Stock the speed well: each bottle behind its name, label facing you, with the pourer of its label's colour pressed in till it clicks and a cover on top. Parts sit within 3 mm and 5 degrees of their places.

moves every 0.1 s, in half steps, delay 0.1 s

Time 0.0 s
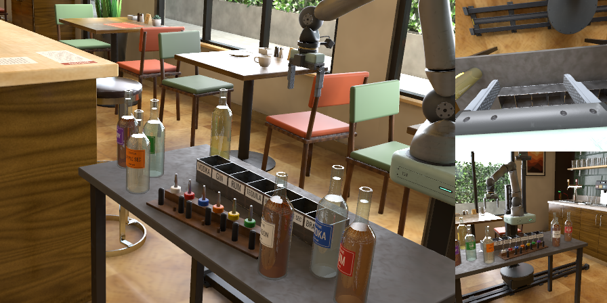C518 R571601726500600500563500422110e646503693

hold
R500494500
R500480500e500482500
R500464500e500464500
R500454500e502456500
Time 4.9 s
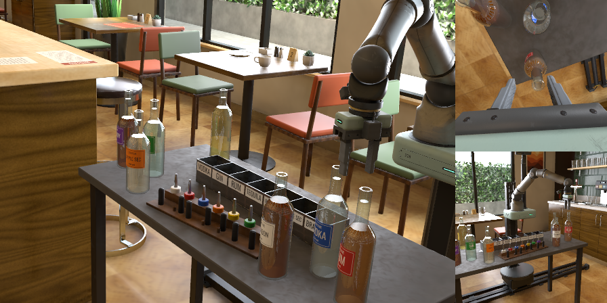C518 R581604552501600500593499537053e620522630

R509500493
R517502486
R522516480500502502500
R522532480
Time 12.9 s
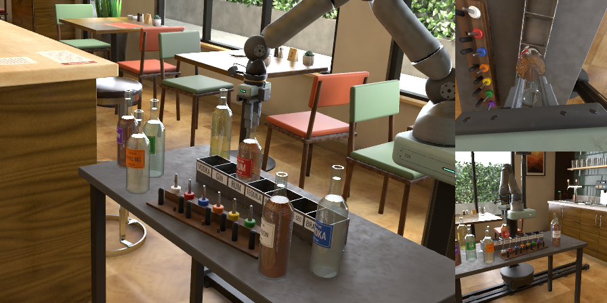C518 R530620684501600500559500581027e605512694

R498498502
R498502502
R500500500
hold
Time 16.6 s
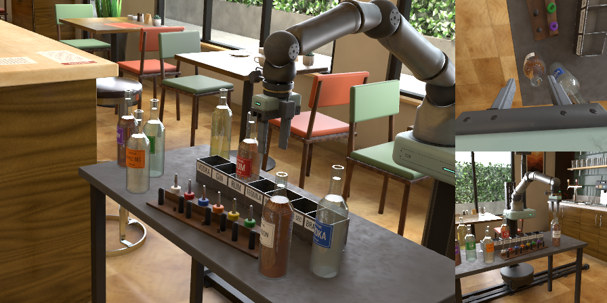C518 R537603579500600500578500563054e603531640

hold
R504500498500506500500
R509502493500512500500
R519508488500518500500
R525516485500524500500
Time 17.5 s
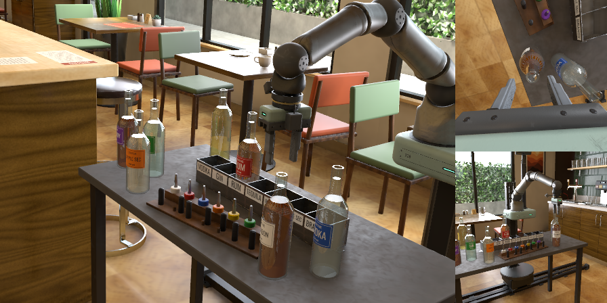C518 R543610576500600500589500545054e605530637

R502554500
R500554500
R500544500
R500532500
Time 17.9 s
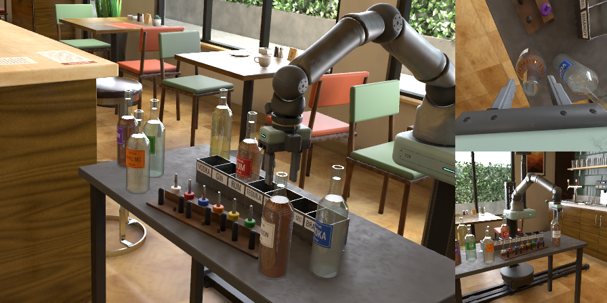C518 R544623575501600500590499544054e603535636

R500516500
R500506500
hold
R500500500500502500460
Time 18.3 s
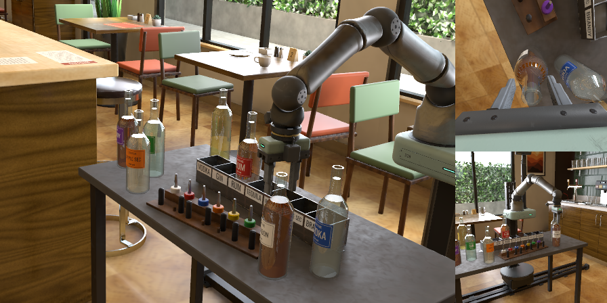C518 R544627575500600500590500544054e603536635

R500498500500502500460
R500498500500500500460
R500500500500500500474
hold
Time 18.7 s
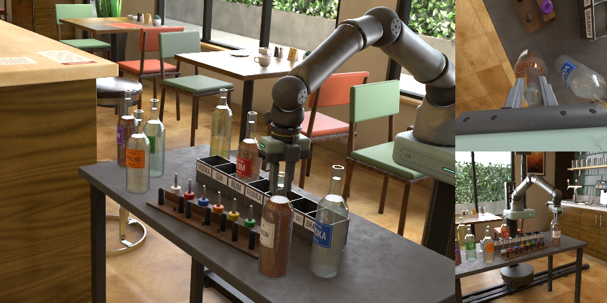C518 R544627575500600500590500543026e603535635

R500500500500500500500
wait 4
R500488500
R500474500
R500446502
R498420504498498502500
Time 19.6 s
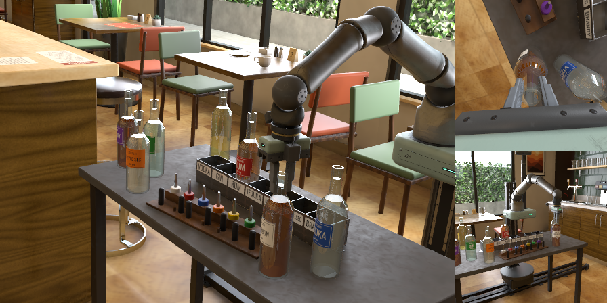C518 R544624575501600501590499543027e604534636

R502400520498496502500
R506400538498494500500
R511416561500490500500
R511438579500486502500
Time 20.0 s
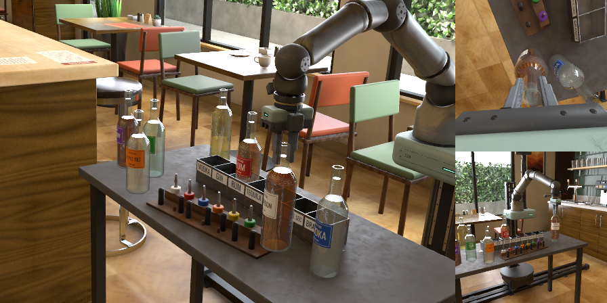C518 R544607580501600500589500546027e607525641

R514460591500482502500
R516476597500482500500
R517486601502482498500
R517490601502482500500
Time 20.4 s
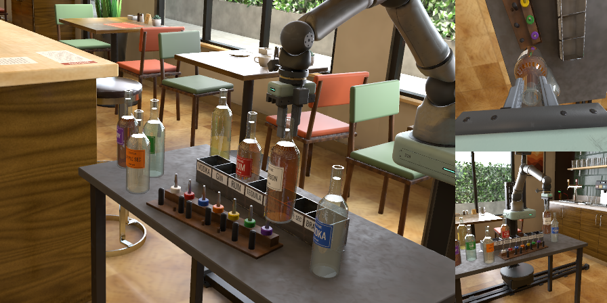C518 R548599602500600499581500558027e614508659

R517492601502482500500
R517492599500482500500
R517492601500482500500
R517490601502482500500
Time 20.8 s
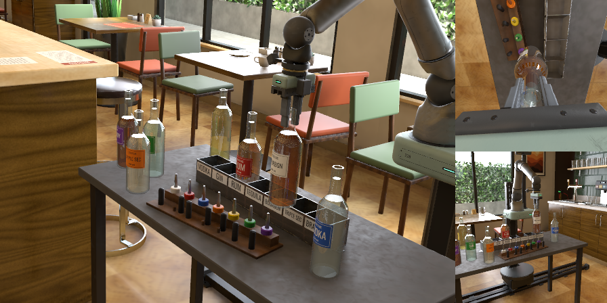C518 R551599622500600499573501568027e619502668

R517492599502482498500
R514494595500484498500
R513496583500486500500
R513498563502488500500
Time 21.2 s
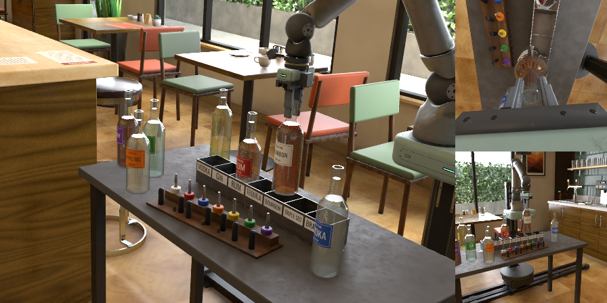C518 R554599644500600499563500577027e626497678

R507506531
R501512510
R500508500
hold
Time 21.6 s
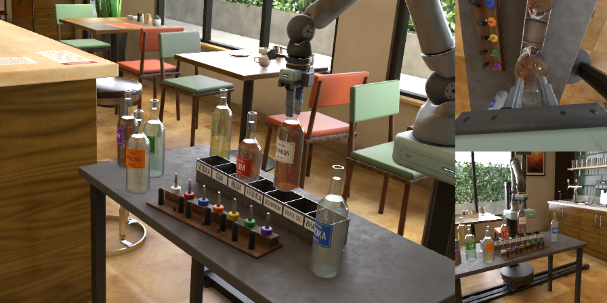C518 R556601652500600500559500581027e627496681

hold
hold
R498500498
R498512498
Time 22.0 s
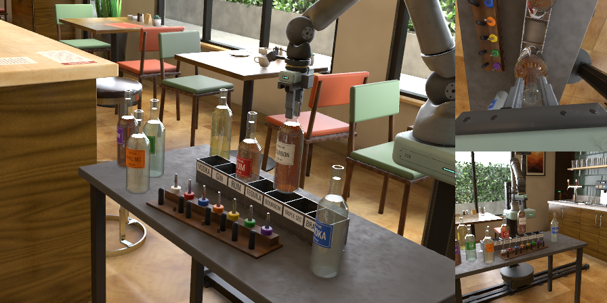C518 R556602652501600500559500581027e627496681

R498528498
R500542500500498500500
R502560502
R500570500
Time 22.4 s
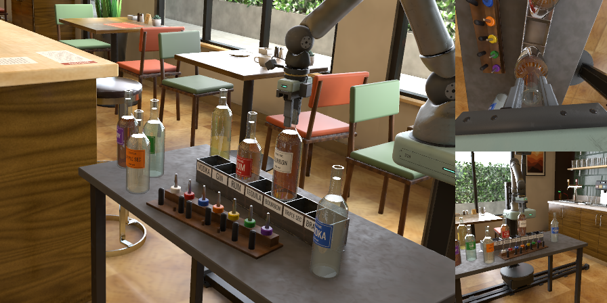C518 R555610652500600500559500581027e623498680

R502556500
R502536500
R502520500
R500512500
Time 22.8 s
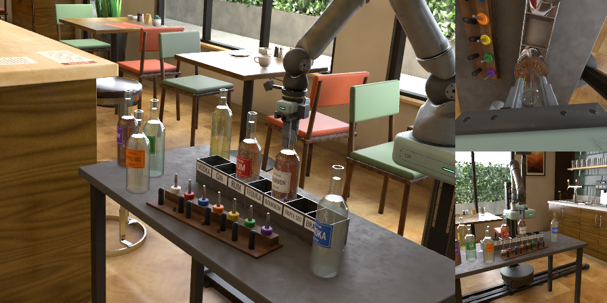C518 R555624652500600500559500581027e615503679

R500502500
hold
hold
R502492500
R502486500
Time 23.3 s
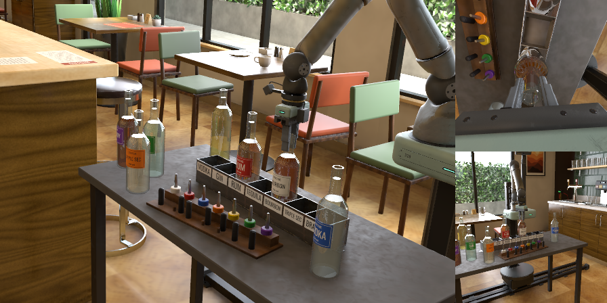C518 R555626652500600500559500581027e614504679

R502486502
R500492502
R500498502
R502502500500502500500
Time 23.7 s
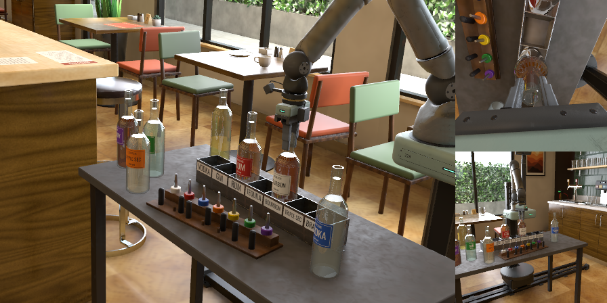C518 R555625652500600500559500581027e615503679

hold
hold
hold
R500506500500500500525
R500506500500500500531
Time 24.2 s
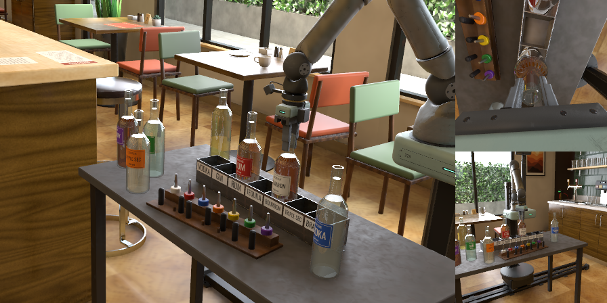C518 R556626652500600500559500581027e615503679

R500506500
R500500502
R491494509
R476486517
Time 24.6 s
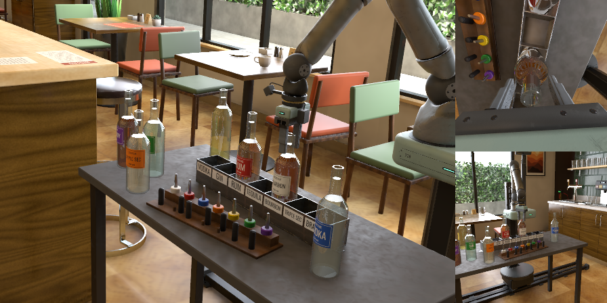C518 R555626653500600500559500581058e614504679

R452474521500498500500
R433462517500494500496
R428456486500490500500
R432454449500486500500
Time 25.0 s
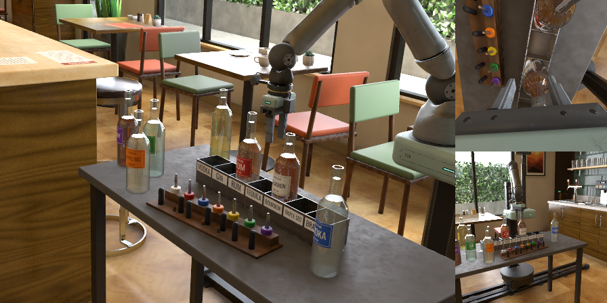C518 R543619656500600500557500582054e612505681

R436454428500482500500
R438454426500482500500
R442456428500482500500
R449460433500484500500
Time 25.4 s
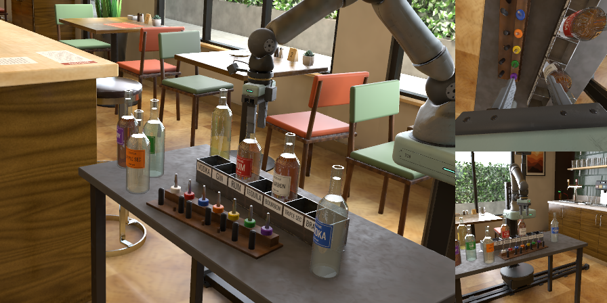C518 R528608639501600500544500590054e603514675

R461472452500490502500
R475484471500494502500
R488492485500496500500
hold
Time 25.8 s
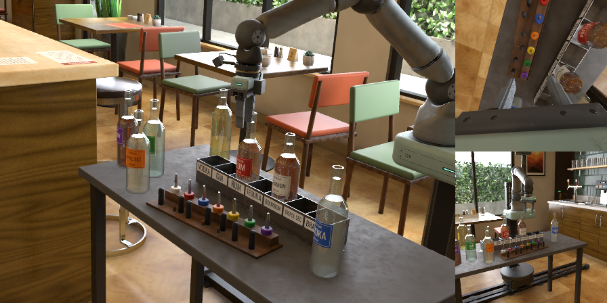C518 R521603631500600500538499592054e599519670

hold
hold
B500498500
B500492500
B500484500
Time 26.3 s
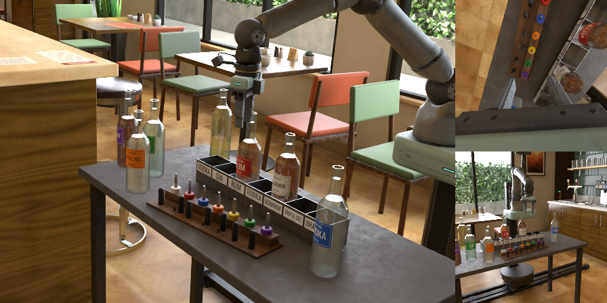C518 R521603631500600500538500592054e598519671

B500476500
B500468500
B500461500
B500454500
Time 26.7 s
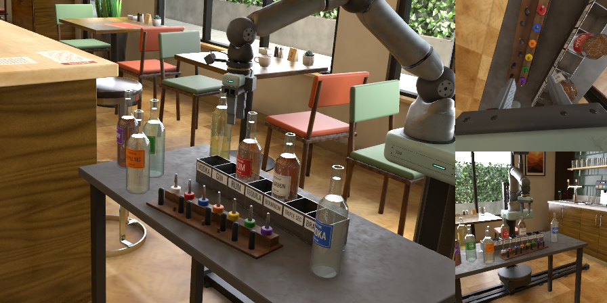C518 R515603639500600500538500592054e592519678

B500448500
B500443500
B500439499
B500436499
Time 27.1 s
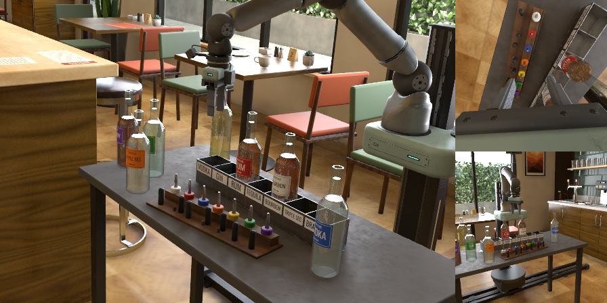C518 R499603659500600500538500592054e573519702

B500434500
B500432500
B500432500
B500432500
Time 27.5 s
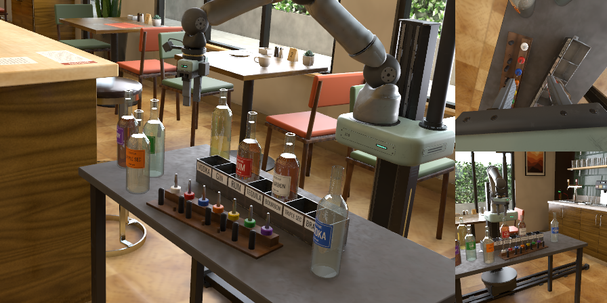C518 R480603683500600500538500592054e554519725

B500434500
B500437500
B500441499
B500445499
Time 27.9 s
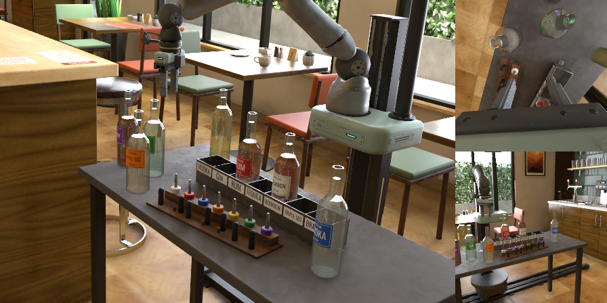C518 R463603703500600500538500592054e541519743

B500451500
B500457500
B500463500
B500470500
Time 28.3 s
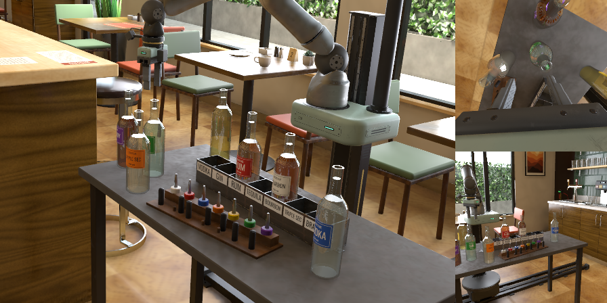C518 R449603721500600500538500592054e526519760

B500478500
B500486500
hold
hold
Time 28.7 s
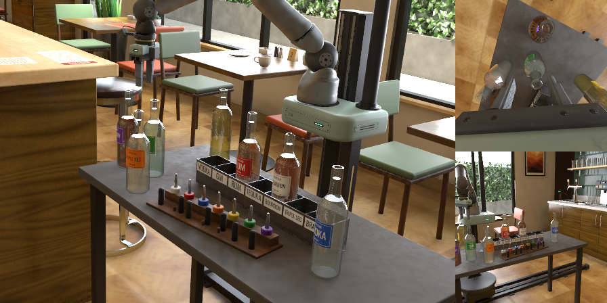C518 R442603730500600500538500592054e520519769

hold
hold
hold
hold
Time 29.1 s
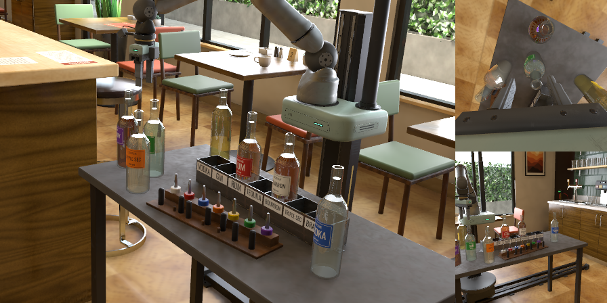C518 R443603729500600500538500592054e520519768

R504508500500504500500
R510518499500508500500
R518534498500516500500
R524548497500522500500
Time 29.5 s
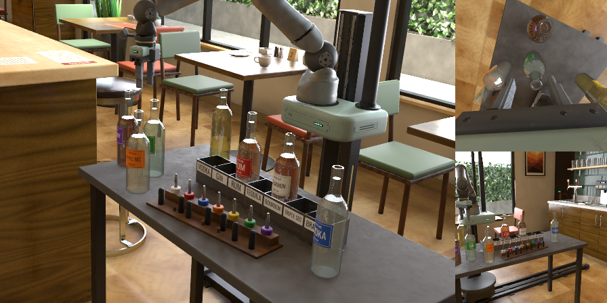C518 R444606729500600500543500590054e520519768

R526558497500524500500
R528560495500524500500
R522556496500518500500
R514548499500510500500
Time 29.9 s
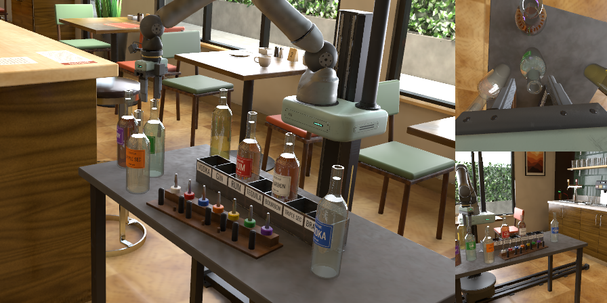C518 R450619728500600500558500581054e520519766

R508536499
R506526499
hold
R500504502
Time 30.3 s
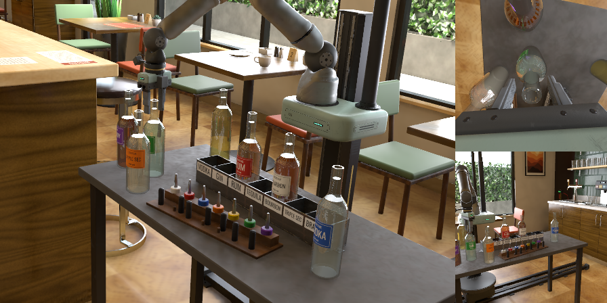C518 R452626728500600500560500580054e519521766

R500500500500500500460
R500500500500500500460
R500500500500500500460
R500500500500500500474
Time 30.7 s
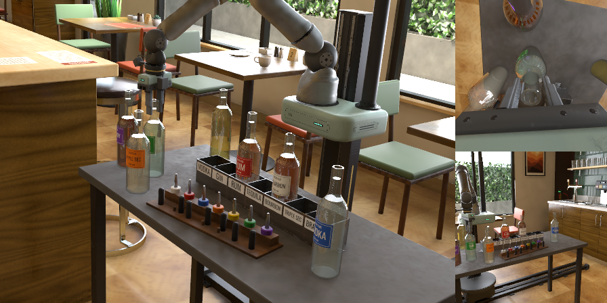C518 R452626728500600500560500580026e519521766

hold
hold
R500488500
R500474500
R502442500
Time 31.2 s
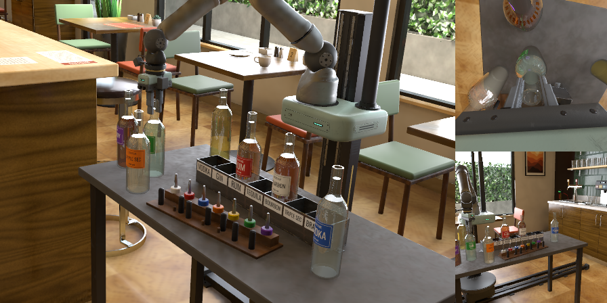C518 R452626728501600500560499580027e519521766

R506416497
R521398490
R538400482
R561418473
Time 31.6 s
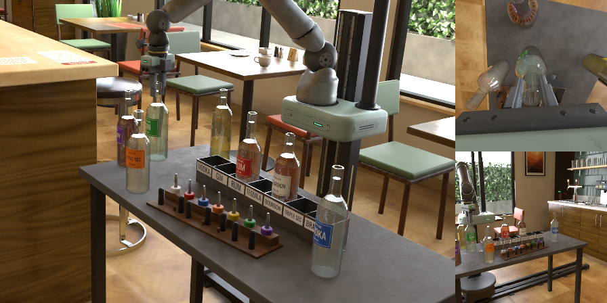C518 R456606726501600500560499580027e528511767

R579442467
R590464460500498500500
R596480459
R596488461
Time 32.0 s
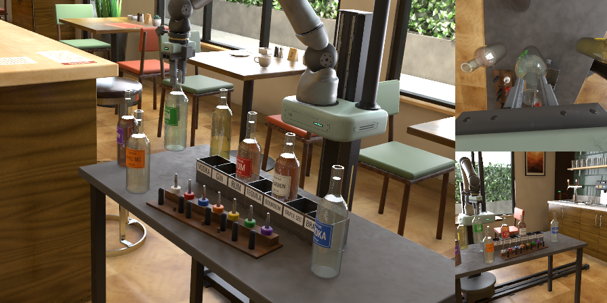C518 R473599719500600500560500580027e538503767

R596490461
R596492459
R596492459
R596492459500498500500
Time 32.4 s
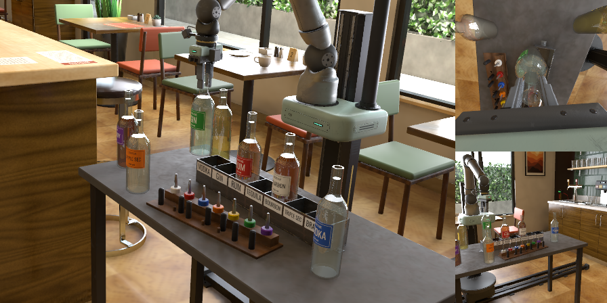C518 R497599709500600500560500580027e553496765

R594494460
R581494467
R562498475
R533506486
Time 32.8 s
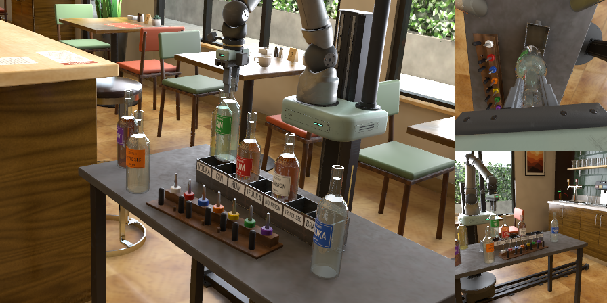C518 R515599701500600500559500581027e561493763

R510514497
R500508502
hold
hold
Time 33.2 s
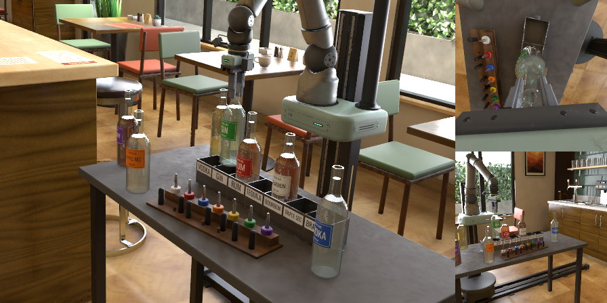C518 R517602701500600500559500581027e560493763

hold
R498502502
R498512502
R500528502
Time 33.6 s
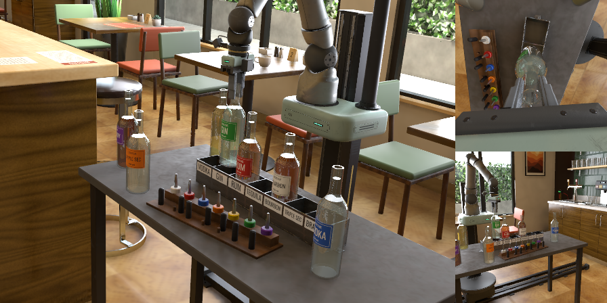C518 R517603701500600500559500581027e560493762

R500544502
R502562502
R502568500
R502554500
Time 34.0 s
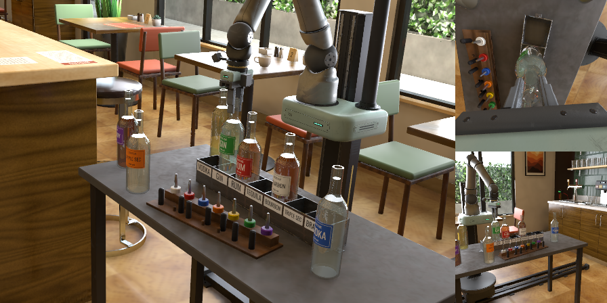C518 R516619701499600500559501581027e552498757

R500536502
R502520502
R502512500
R500502500
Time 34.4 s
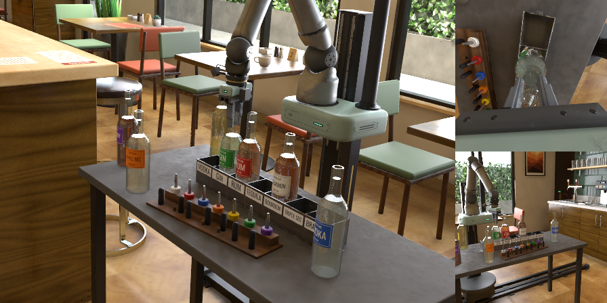C518 R516625701500600500559500581027e549501754

hold
hold
hold
R502508500500500500525
R502508500500500500531
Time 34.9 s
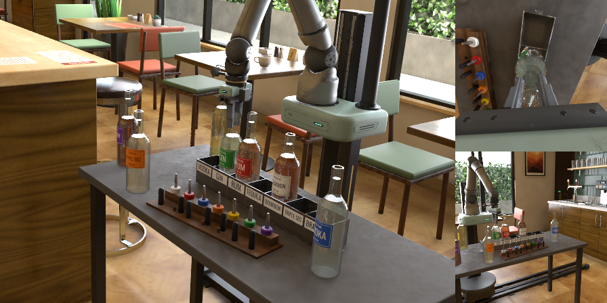C518 R516625701500600500559500581027e548501754

hold
R498500502
R489494509
R476488517
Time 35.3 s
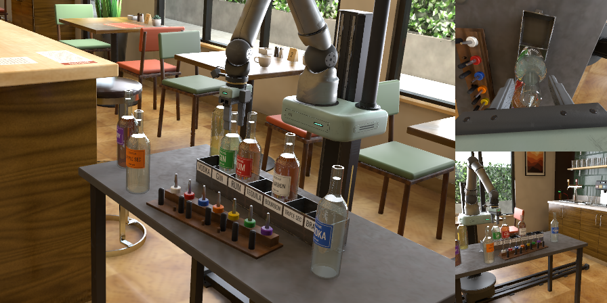C518 R516626701500600500559500581058e548501754

R455478531
R436472543500500500496
R421472549
R415476549
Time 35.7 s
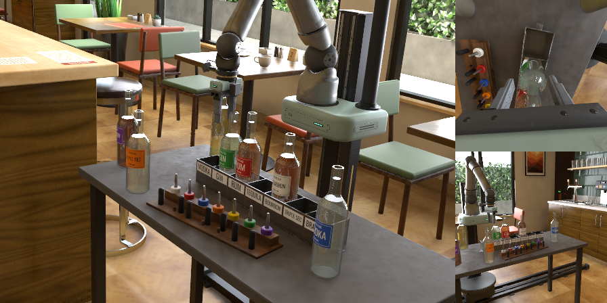C518 R507622708500600500559500581056e546500759

R411478548
R410480546
R408482546
R408482546
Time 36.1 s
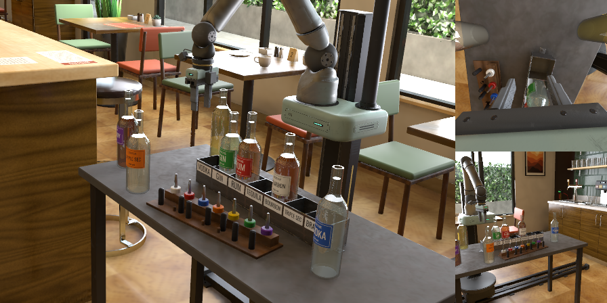C518 R485617719500600500559500581054e538503767

R411482548
R411480548
R408480546
R408482546
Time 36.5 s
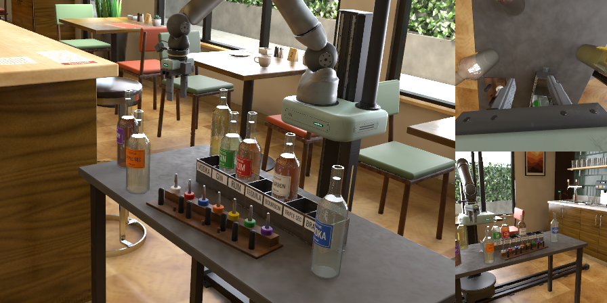C518 R464612730500600500559500581054e530509771

R410482546
R410482546
R408482546
R410482546
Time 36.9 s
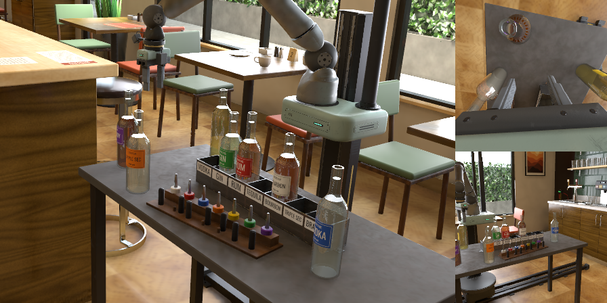C518 R444608741500600500559500581054e520518775

R414482545
R422484541
R443490528
R466492518
